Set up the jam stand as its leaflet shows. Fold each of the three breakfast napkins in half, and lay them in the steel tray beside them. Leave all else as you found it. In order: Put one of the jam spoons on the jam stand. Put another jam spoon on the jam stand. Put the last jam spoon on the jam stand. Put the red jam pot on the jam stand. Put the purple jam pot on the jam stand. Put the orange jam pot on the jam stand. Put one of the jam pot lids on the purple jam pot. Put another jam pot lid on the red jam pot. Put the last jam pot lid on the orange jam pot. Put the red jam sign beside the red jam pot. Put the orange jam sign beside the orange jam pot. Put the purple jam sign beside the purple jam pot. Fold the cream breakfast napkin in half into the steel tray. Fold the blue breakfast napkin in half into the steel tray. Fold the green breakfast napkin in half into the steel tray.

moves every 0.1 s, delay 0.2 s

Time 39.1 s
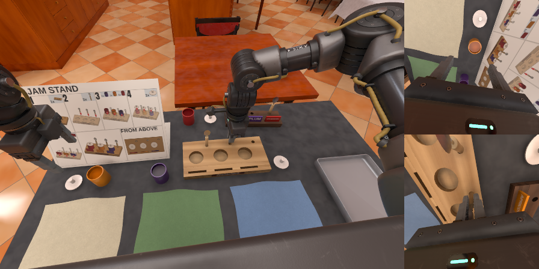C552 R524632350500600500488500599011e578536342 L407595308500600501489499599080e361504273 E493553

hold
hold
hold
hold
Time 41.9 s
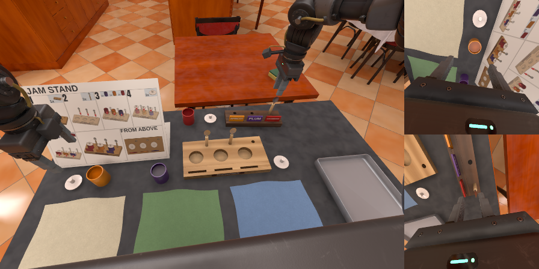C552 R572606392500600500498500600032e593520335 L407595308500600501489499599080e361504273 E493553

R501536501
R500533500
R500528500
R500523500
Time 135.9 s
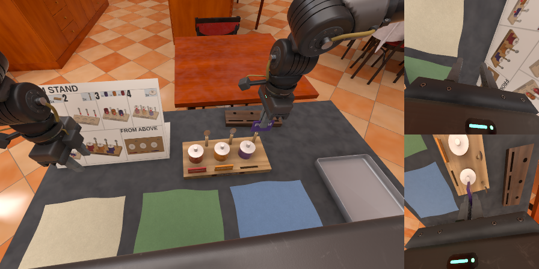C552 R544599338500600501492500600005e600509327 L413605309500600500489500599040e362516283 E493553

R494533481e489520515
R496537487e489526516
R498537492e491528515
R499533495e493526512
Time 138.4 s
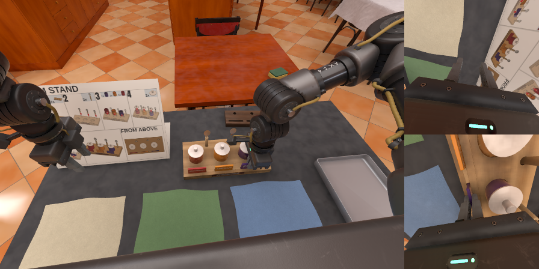C552 R540636324500600500488500599005e591538340 L413605309500600500489500599040e362516284 E493553

hold
hold
hold
hold
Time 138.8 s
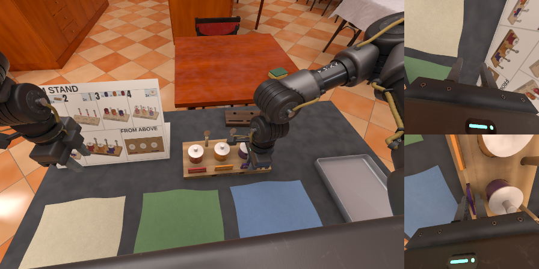C552 R540636324500600500488500599016e591538339 L413606309500600500489500599040e362516283 E493553

R500493499
R500486499
R500480500
R500475500
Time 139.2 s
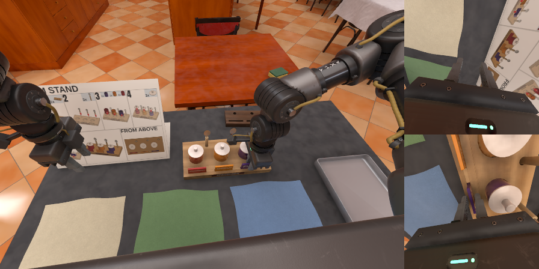C552 R540634324500600500488500599016e591537339 L413606309500600500489500599040e362516283 E493553

R502469500
R504466500500500500510e510470489
R507466499e513469486
R510466498500500500517e516471483
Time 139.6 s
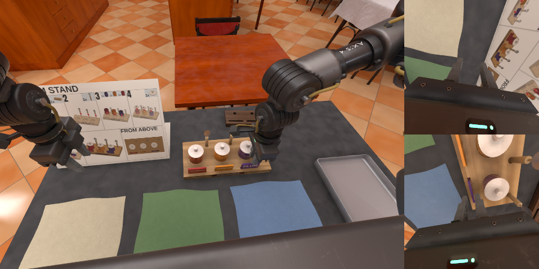C552 R540622324500600500489500599016e593528337 L413606309500600500489500599040e362516283 E493553

R511470498
R510475499500500500521
R508479500
R507483500499500500521
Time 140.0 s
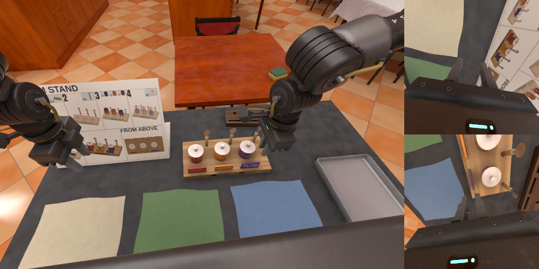C552 R545608323500600500489500599016e599515330 L413605309500600500489500599040e362515283 E493553

R506487499
R504490500
R502494500
R500498500
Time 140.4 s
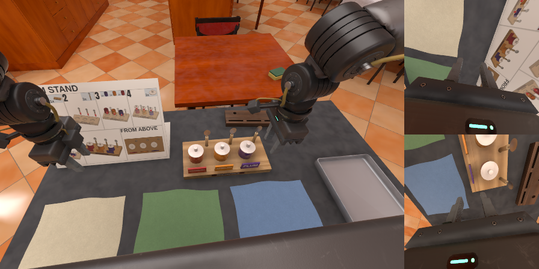C552 R548601323500600500489500599040e605511325 L413605309500600500489500599040e362515283 E493553

hold
hold
hold
B499500504
B498500512
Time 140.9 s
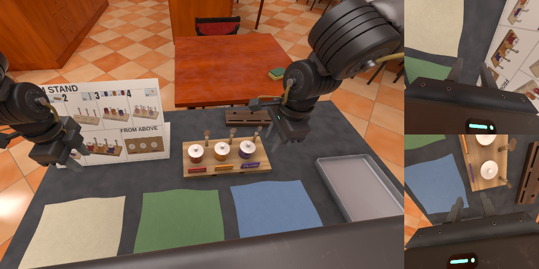C552 R548600323500600500488500599040e606510324 L413605309500600500489500599040e362515283 E493553

B497500521
L499500499 B495500529
B494500537
L499500499500499500500 B493500544
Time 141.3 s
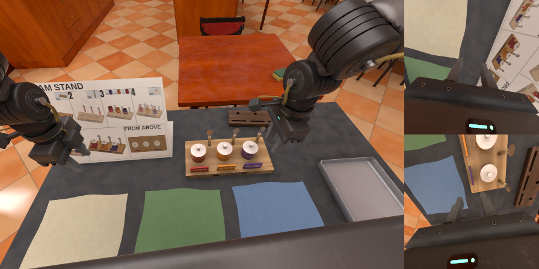C552 R548600323500600500489500599040e605510324 L413605309500600500489500599040e361515283 E493553

R499500500 B491500552
L499500499 B490499558
B490499563
B489499568
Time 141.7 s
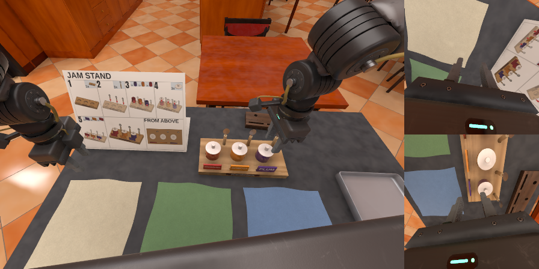C553 R547600323500600499489500599040e605510324 L413605309500600500488500599040e361515283 E493553

B488499572
B487499576
L500499499 B486499579
B486499581
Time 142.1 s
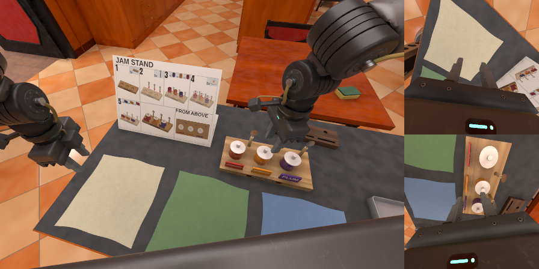C552 R547600323500600499489501599040e602510327 L413605308500600500488500599040e360516278 E493553

B487499582
R500500500 B487499581
R500500501 B486499580
B487499577
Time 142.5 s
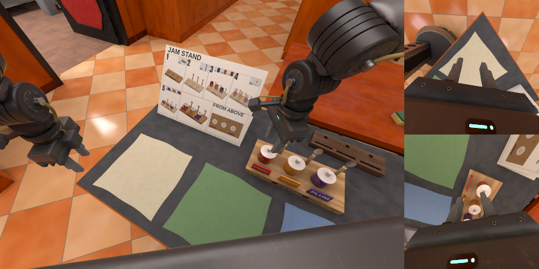C552 R548600323500600500489500599040e602510327 L413605308500600500488500599040e360516278 E493553

B487499576
B488499572
B489499567
B490499563
